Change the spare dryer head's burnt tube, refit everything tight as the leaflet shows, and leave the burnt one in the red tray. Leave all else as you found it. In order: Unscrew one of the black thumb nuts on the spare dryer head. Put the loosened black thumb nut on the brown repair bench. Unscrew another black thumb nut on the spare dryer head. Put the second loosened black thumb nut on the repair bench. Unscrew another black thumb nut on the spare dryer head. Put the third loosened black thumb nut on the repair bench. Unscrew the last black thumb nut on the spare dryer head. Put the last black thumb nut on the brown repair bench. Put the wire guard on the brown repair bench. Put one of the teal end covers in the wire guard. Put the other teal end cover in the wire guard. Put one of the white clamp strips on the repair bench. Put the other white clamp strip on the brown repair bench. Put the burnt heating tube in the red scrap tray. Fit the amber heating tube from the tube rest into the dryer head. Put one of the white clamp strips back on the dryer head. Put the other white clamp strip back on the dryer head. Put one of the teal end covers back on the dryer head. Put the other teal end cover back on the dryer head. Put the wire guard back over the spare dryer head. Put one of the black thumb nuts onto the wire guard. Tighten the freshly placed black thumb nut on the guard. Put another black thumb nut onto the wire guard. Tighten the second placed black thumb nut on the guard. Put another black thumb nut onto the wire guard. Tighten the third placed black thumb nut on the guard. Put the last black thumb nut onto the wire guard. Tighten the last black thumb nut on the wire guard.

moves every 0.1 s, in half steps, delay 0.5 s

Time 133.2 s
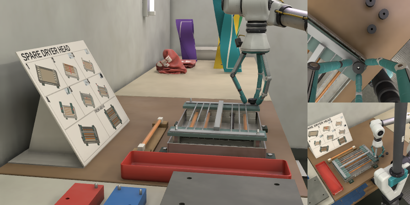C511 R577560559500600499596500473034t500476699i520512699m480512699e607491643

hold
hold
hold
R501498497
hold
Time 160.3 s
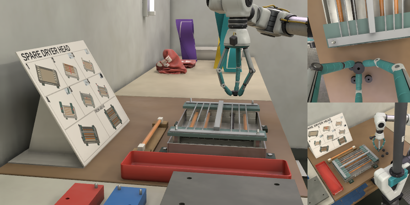C511 R567559580500600500452500588021t500483699i515508699m485509699e617504650

R495554507500614500500e513514504
R499538503500576500500e511510503
hold
R501506497501514502500t500510497i487493495m513491494
Rt500508498i490495497m510492496
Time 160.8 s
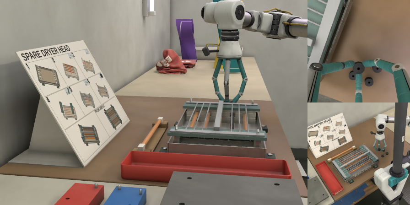C511 R563570586500600500548500588021t500483699i515508699m485509699e622507652

hold
hold
R501508497m511493496
R503516496
R504520498
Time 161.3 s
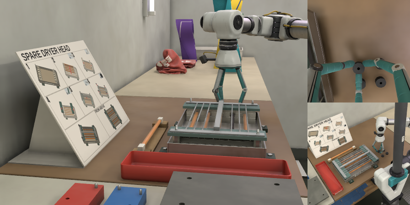C511 R563575587500600500574500567022t500483699i515508699m485508699e622508652

R502518499
hold
R501504497
hold
hold
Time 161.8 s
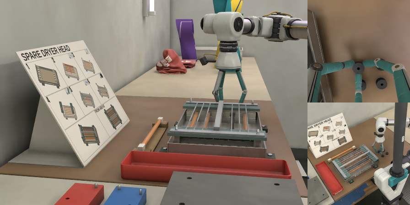C511 R563578587500600500574500567022t500482699i515508699m485508699e622509652

Rt500506498i493495497m508495497
Rt500502499i497498499m503498499
Rt500499500i501500500m499500500
Rt500499500i501501500m499501500
Rt500498500i502501500m498501500
Rt500498500i502501500m498501500
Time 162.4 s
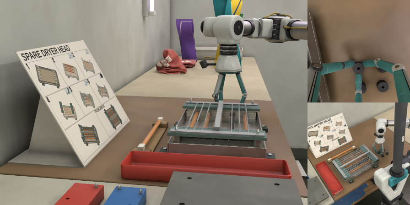C511 R563579587500600500574500567022t500482699i515508699m485509699e623510652

Rt500497500i502502500m498501500
Ri503502500
Rt500498500m499501500
hold
R501494497m499501500
R501476497
R500454496499502498500
R499424489499504498500
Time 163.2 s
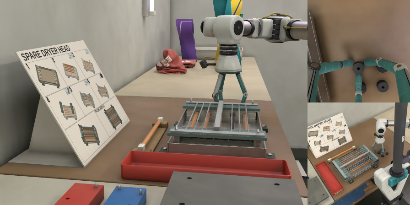C511 R563579587500600500574500567031t500478699i519511699m481511699e623510652

R494402476500508500500
R487392448500524500500e450452476
R480396418502540499500
R471416391502552499500
R466440372502558499500
